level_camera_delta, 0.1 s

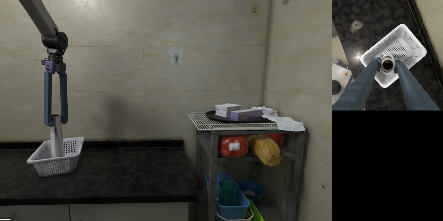R -591 213 945, -13 99 5, 44 1 90, 47. Camera 489, 0 17 99, 100 1 0

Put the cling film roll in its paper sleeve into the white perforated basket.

R500512499500500500491
